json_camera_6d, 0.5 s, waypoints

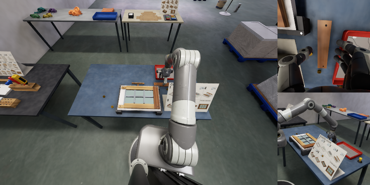R 272 -135 1034, 0 55 84, 2 -84 55, 74, tips 0 -50 175, 30 48 178, 0 48 178, -30 48 178. Base. Head 11 57. Camera 1680, 0 -54 -84
{"arm": {"position": [0.272, -0.135, 1.034], "rotation": [-1.000, -0.016, 0.006, 0.017, -0.838, 0.545], "gripper": 0.074, "thumb": [0.000, -0.050, 0.175], "index": [0.030, 0.048, 0.178], "middle": [0.000, 0.048, 0.178], "ring": [-0.030, 0.048, 0.178]}, "base": [0.000, 0.000, 0.000], "head": [0.194, 0.996]}

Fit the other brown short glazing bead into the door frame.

{"arm": {"position": [0.273, -0.102, 1.082], "rotation": [-1.000, -0.012, 0.013, 0.017, -0.843, 0.538], "gripper": 0.065, "thumb": [0.000, -0.045, 0.175], "index": [0.030, 0.043, 0.178], "middle": [0.000, 0.043, 0.178], "ring": [-0.030, 0.043, 0.178]}, "base": [0.000, 0.000, 0.000], "head": [0.193, 0.996]}
